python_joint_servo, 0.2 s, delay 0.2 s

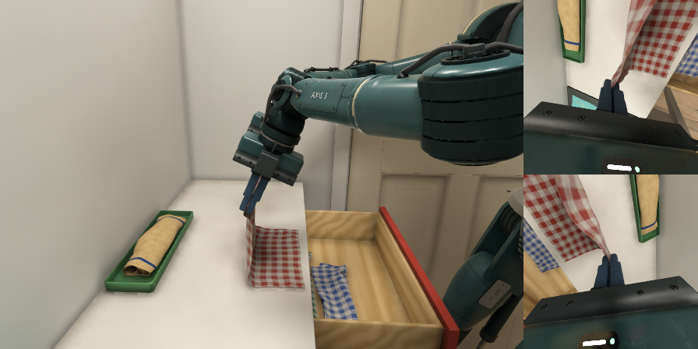R joints 73 29 -79 87 55 -80 -30, 583 -121 956, 40 -1 -92, 92 -2 40, 2. L joints 78 25 -88 87 58 -77 -25, 574 86 953, 39 1 -92, -92 0 -39, 2. Torso joints 447. Base. Camera 481 665 1208, 11 -94 -32, -99 -11 0
right.servo_j([1.271, 0.498, -1.376, 1.524, 0.954, -1.394, -0.528])
right.gripper.move(0.002)
left.servo_j([1.368, 0.428, -1.530, 1.511, 1.021, -1.345, -0.437])
left.gripper.move(0.002)
torso.move(0.447)
base.move(0.000, 0.000, 0.000)

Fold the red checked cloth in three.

right.servo_j([1.254, 0.550, -1.375, 1.674, 0.945, -1.450, -0.448])
right.gripper.move(0.000)
left.servo_j([1.361, 0.474, -1.528, 1.656, 1.012, -1.407, -0.352])
left.gripper.move(0.000)
